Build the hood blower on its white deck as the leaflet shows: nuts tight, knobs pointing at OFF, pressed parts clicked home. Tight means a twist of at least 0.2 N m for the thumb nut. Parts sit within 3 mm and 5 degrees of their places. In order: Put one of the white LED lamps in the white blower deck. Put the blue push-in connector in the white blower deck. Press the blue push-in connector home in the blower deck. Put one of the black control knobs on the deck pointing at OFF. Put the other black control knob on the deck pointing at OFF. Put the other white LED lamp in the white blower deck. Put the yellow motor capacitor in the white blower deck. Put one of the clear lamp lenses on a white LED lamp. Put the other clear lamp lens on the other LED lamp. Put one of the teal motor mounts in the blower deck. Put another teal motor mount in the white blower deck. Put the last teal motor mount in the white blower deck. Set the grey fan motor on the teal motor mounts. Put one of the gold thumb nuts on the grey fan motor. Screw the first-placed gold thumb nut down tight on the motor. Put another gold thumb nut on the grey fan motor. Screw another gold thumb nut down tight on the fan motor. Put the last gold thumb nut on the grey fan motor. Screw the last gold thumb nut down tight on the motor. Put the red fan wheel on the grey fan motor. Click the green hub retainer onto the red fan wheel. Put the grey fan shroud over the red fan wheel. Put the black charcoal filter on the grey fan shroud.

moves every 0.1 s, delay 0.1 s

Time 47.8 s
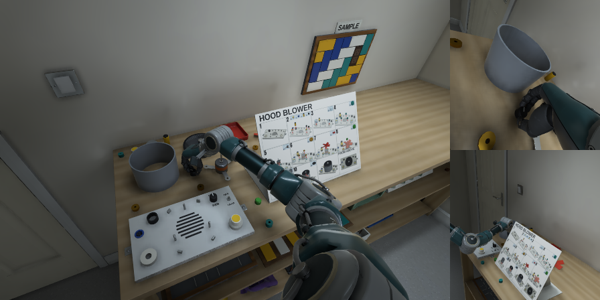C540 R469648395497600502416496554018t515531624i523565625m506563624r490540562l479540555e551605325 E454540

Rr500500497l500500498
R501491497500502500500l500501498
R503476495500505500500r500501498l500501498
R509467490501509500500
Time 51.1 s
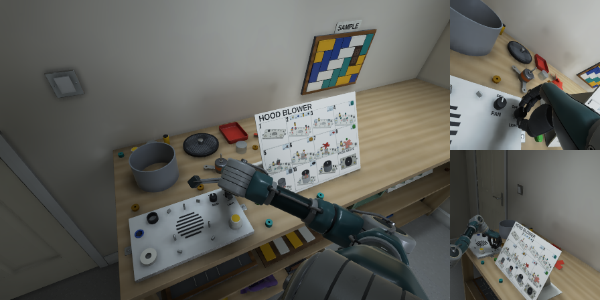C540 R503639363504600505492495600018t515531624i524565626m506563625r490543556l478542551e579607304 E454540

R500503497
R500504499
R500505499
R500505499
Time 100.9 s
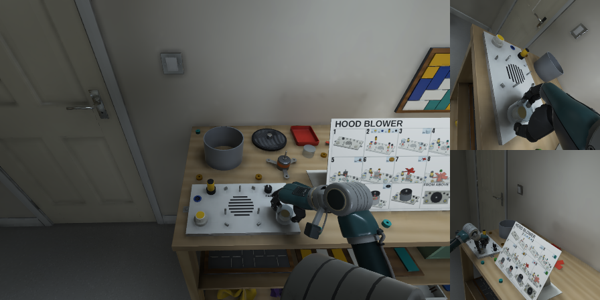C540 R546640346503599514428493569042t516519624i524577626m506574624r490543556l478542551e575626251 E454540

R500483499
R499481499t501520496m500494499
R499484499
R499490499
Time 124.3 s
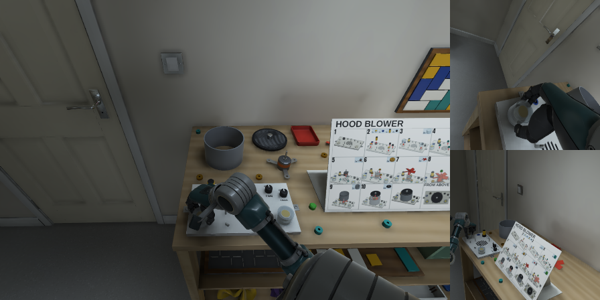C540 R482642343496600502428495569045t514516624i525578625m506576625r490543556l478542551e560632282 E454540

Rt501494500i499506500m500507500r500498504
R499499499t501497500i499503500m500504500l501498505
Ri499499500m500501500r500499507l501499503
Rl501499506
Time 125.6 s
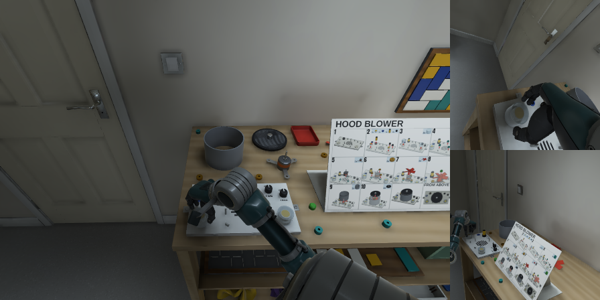C540 R482638343496600502429496570055t515512624i524581625m506582625r490540566l478539559e559631285 E454540

R541476518500514500500t500503500i500499500m500499500
R544481520500515499500t501513498i499494499m500495499r500500498l501500499
R544483521500517499500t500501500i500497500m500496500r500499500l501500500
R544483521501518499500t500502500m500496500
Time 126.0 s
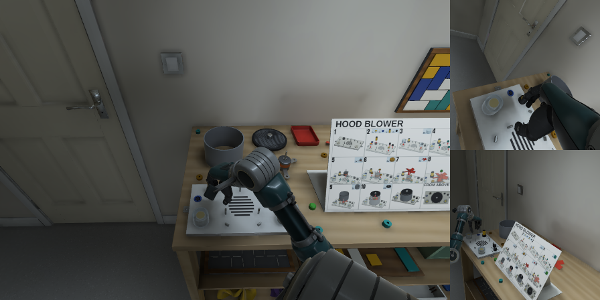C540 R498625352496600503444496583037t515522624i524574625m506575625r490540566l479539559e563628289 E454540

R544483521501518499500t500501500i500499500r500500501
R545484521500518499500t501516496i499493498m500494498r500501498l500501498
R545483521500518500500t500501500i500498500m500499500r500501500l500501500
R544483521500518500500t501509498i499494499m500494499r500500498l500500499
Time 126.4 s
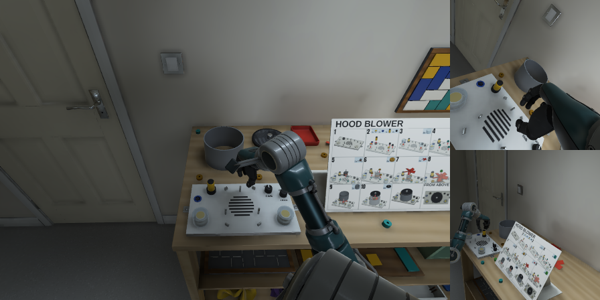C540 R517618361498600504467496594025t516529623i523568625m506569624r490540566l479539559e566626291 E454540

R544483521500518499500t499491502i500504501m500502501r500500501l500500501
R544484521500517499500
R542484520501516499500i501505501l500500501
R539485518501514499500
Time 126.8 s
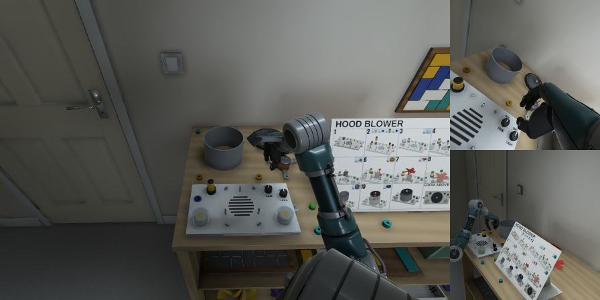C540 R537611371499600504493496600025t515528624i523568625m506568624r490540566l479539559e569622295 E454540

R533487515500511499500
R527489513500509499500
R520491509500507499500
R514494506
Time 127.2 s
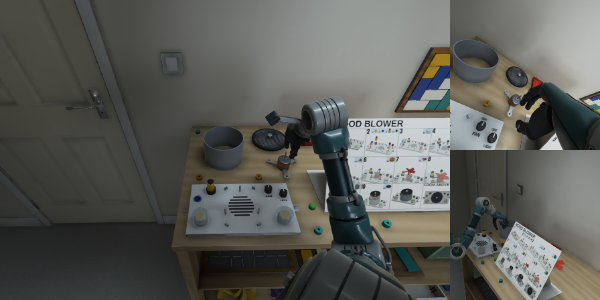C540 R551606379500600504510496599029t515524624i524569625m506569625r490540566l479539559e571617300 E454540

R507497502501502500500
hold
hold
B500500501
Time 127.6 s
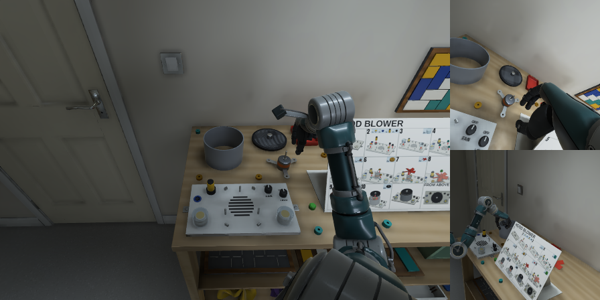C540 R555604381500600505514495599029t515524624i524569625m506569625r490540566l479539559e571616301 E454540

B503499509
R500499499 B510496523
B517493540
B523491553
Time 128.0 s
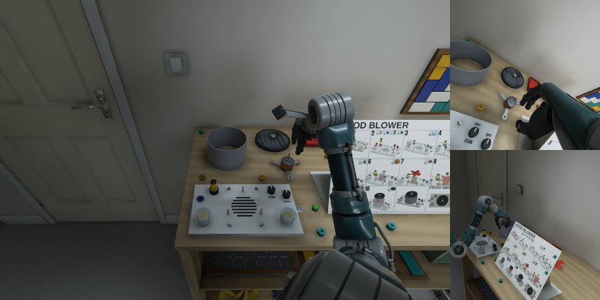C540 R555604381500600505514495599029t515524624i524569625m506569625r490540566l479539559e571616302 E454540

B527490564
B529490569
B529490570
B528491567
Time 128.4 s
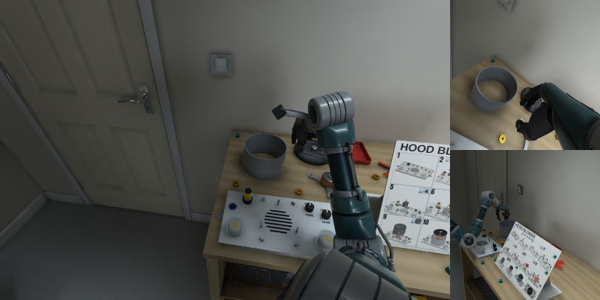C540 R555604381500600505514495599029t515524624i524569625m506569625r490540566l479539559e571616301 E454540

B525491560
B520493549
R501499498500500500500 B514495534
B507498517
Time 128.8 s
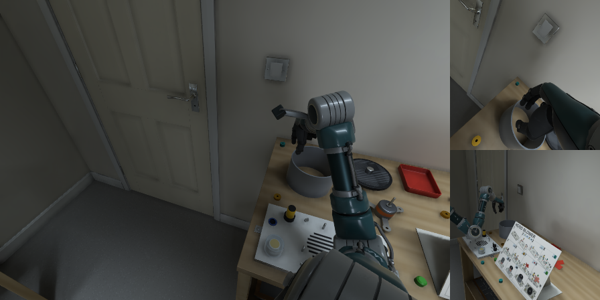C540 R555604380501600505514495599029t515524624i524569625m506569625r490540566l479539559e572616300 E454540

hold
R501499497
hold
hold
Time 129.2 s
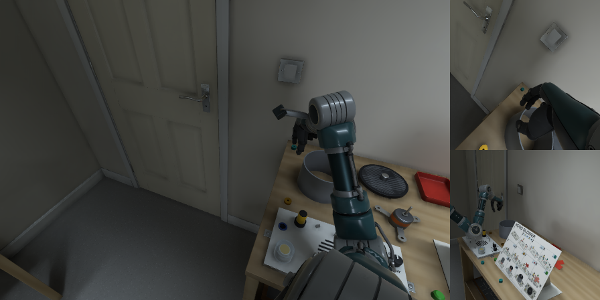C540 R555604380501600505514495599029t515524624i524569625m506569625r490540566l479539559e572616301 E454540

hold
hold
hold
hold
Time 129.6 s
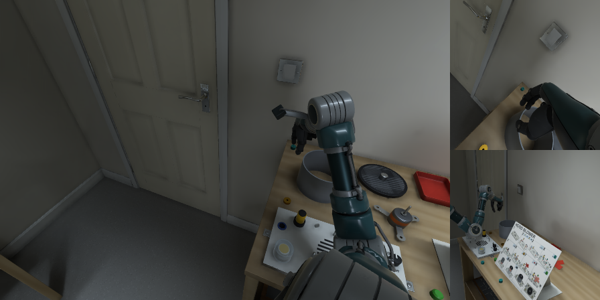C540 R555604381501600504514496599029t515524624i524569625m506569625r490540566l479539559e572616301 E454540

R504504512
R509508527
R512511538
R513513542
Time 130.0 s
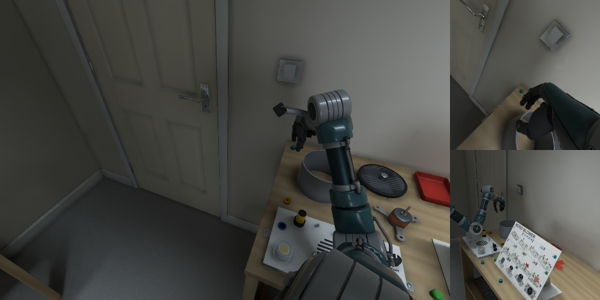C540 R558607389500600504514496599029t515524624i524569625m506569625r490540566l479539559e572615303 E454540

R514513544
R515513544501499500500
R515515544
R514518543
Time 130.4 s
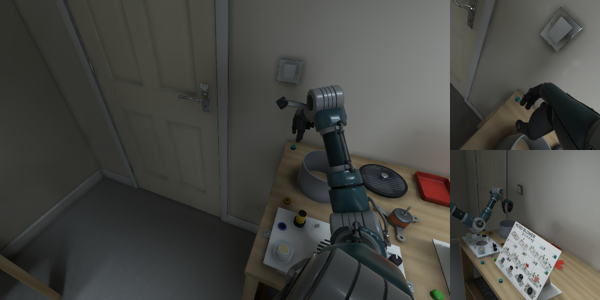C540 R564613407500600503513496599029t515524624i524569625m506569625r490540566l479539559e571609311 E454540

R514522540
R514525537
R512528531
R511530524
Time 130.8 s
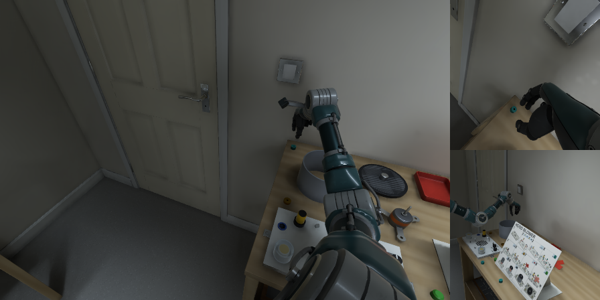C540 R569623424500600503513497599029t515524624i524569625m506569625r490540566l479539559e569602319 E454540

R509529517
R507525511
R504520506
R502514503
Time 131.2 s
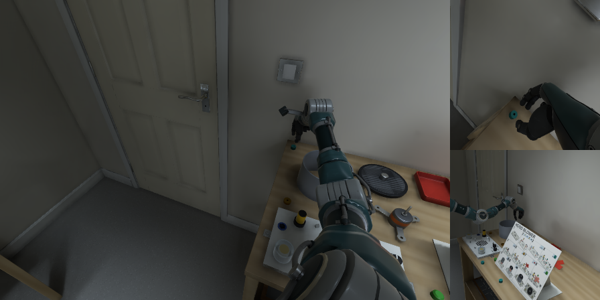C540 R573635432500600504513496599029t515524624i524569625m506569625r490540566l479539559e565598323 E454540

R501507501
hold
R500499497500499500500
hold
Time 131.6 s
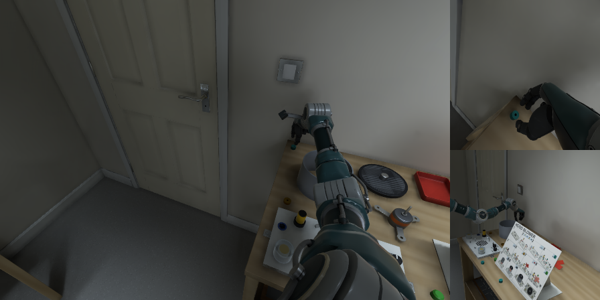C540 R573638433501600504513496599029t515524624i524569625m506569625r490540566l479539559e564598324 E454540

R500499498
hold
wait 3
R500498497
hold
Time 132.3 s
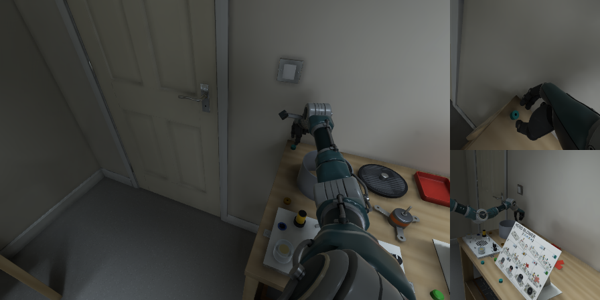C540 R573638433501600504513496599029t515524624i524569625m506569625r490540566l479539559e564598324 E454540

R500498497
hold
hold
R501508501
R503518504
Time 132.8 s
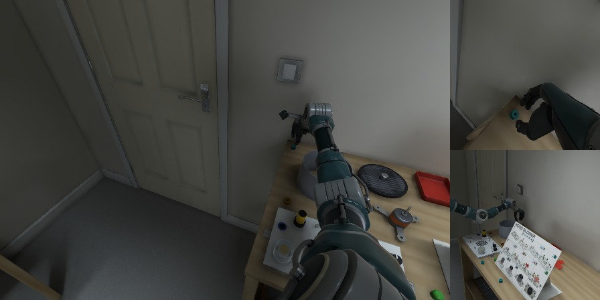C540 R574638433501600504513496599029t515524624i524569625m506569625r490540566l479539559e564598324 E454540

R502521504
R501518501
R500513498
R499508497
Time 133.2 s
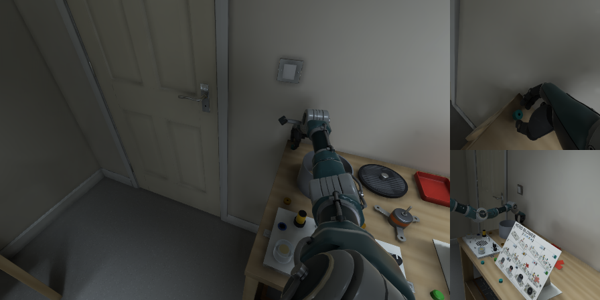C540 R575646435500600504513496599029t515524624i524569625m506569625r490540566l479539559e561597326 E454540

R499504497
hold
R500498498
Rt500502501i500497500m500499501
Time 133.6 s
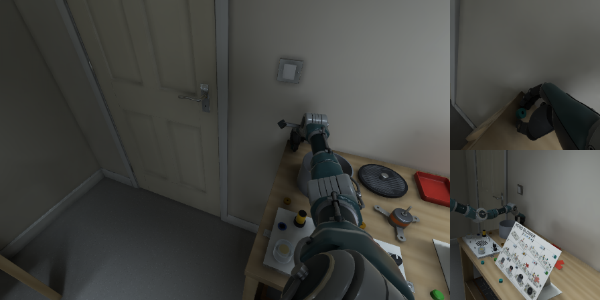C540 R574649435501600504513496599029t515524624i524569625m506569625r490540566l479539559e560598326 E454540

Rt500508501i500491500m500493501
Rt500507500i500493500m500494500
Rt501507498i499497499m500497499r500500499
Rt500501500i500499500m500498500r500499500
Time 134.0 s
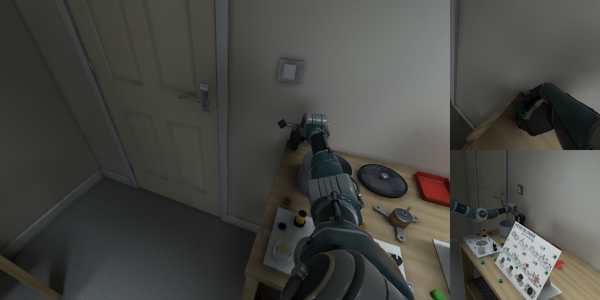C540 R575648435501600504513496599017t515530625i524563626m506563625r490540566l479539559e560598326 E454540

Rt500499500i500499500m500496500
Rt500498500i501500500r500500501
Rt500502500i500499500m500499500
Rt501508498i499496499m500499499r500501499l500500499
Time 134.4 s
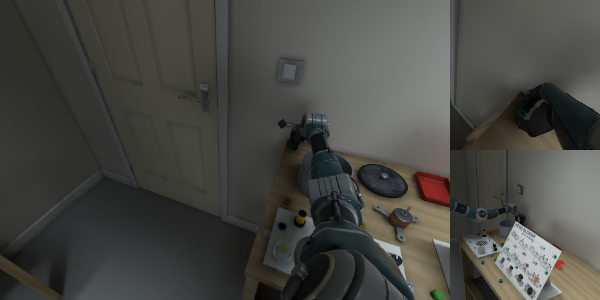C540 R575648435501600504513496599017t515530625i524563626m506560625r490540566l479539559e560598326 E454540

Rt501510498i499495499m500498499r500500497l501500497
Rt501507498i499496499m500499499
Rt501507498i499495498m500498499r500500497
Rt501508498i499494498m500497499r500500497l500500498
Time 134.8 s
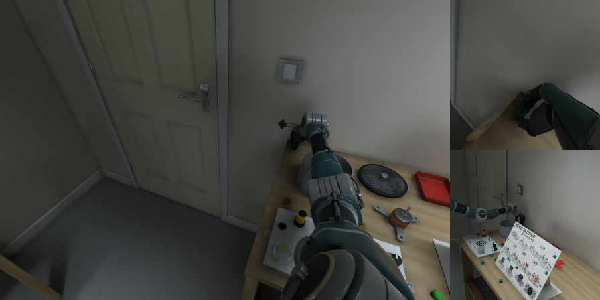C540 R575648435501600504513496599014t515533624i524563626m506560625r490540564l479539557e560598326 E454540

Rr500500497l500500498
Rt501509498m500497499r500500497l500500498
R499496497t501510497i499493498r500500497l500501498
R497484494m500496498l500501498
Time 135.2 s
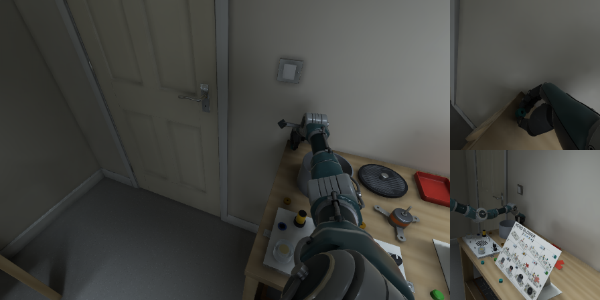C540 R575648435501600504513496599013t515533624i524562625m506560625r490540560l479540554e560598326 E454540

R494470489t501510497r500501498l500501498
R487466477t501511497r500501498l500501498
R480471465t501512496i499492498
R477480456t502513496m500495498r499501499l500501499
